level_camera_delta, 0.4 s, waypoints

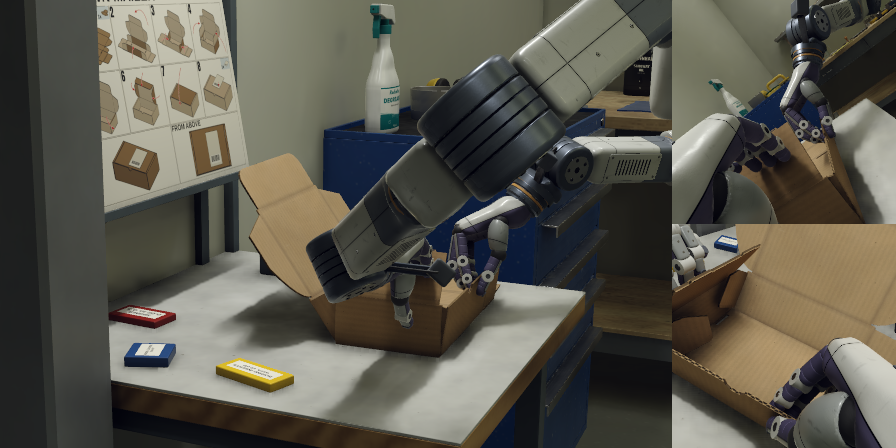R 200 421 1505, -11 91 -40, -97 -2 22, 0, tips 15 39 124, 20 52 126, 4 52 125, -12 49 121, -28 50 109. L 102 388 1353, 23 78 58, -29 63 -73, 66, tips 16 -8 125, 21 -86 126, 4 -90 125, -13 -92 122, -28 -94 108. Base. Camera 477, 0 22 98, 100 -1 0

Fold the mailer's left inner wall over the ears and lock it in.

R501506501500500499501t499528487i499479490m500499499r501497499l500500500 L498508521481485503511t500506499i500493499m499498500r500500500l500500500 B500500500
